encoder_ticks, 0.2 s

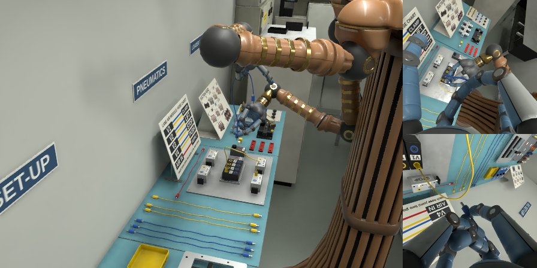R joints 15 -20 4 131 55 -90 -64, 480 -147 296, 45 69 -57, 31 47 82, 0, tips 0 24 142, 13 0 180, 0 -22 103, -14 0 180. L joints 39 98 -91 134 -89 39 -11, 462 -122 600, -1 -70 -71, -30 -68 67, 0, tips 0 7 163, 115 0 177, 0 -7 162, -116 0 177. Torso joints 654. Base. Camera 252 1447 1071, 22 -87 -44, -97 -26 2
2216,1823,2099,3536,2669,1020,1314,0,0,24,142,13,0,180,0,-22,103,-14,0,180,2493,3168,1010,3571,1033,2489,1923,0,0,7,163,115,0,177,0,-7,162,-116,0,177,654,0,0,2048

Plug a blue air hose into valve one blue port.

2226,1834,2160,3483,2720,973,1235,0,0,37,119,-4,0,170,0,-24,108,3,0,170,2426,3162,974,3565,929,2481,2023,0,0,-13,144,116,0,177,0,22,132,-116,0,176,655,0,0,2048
